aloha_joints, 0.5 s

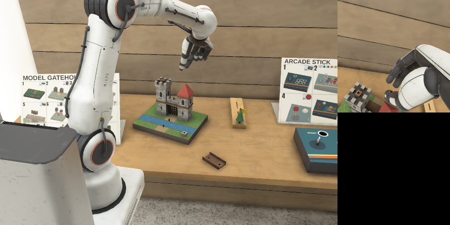R joints 27 15 97 31 49 -50, 682 -154 282, 8 35 -93, 99 -17 2, 15, tips 22 48 176, 33 83 178, 9 84 177, -14 57 93, -30 55 84. Torso joints 536. Base. Camera -521 -351 794, 83 18 -53, 21 -98 -1
[0.478, 0.269, 1.697, 0.537, 0.853, -0.878, 0.11, 0.022, 0.048, 0.176, 0.033, 0.083, 0.178, 0.009, 0.084, 0.177, -0.014, 0.057, 0.093, -0.030, 0.055, 0.084, 0.536, 0.000, 0.000, 0.000]

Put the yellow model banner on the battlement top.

[0.628, 0.500, 1.506, 0.556, 0.930, -1.159, 0.11, 0.021, 0.048, 0.177, 0.033, 0.084, 0.178, 0.009, 0.085, 0.178, -0.015, 0.057, 0.094, -0.030, 0.056, 0.085, 0.536, 0.000, 0.000, 0.000]
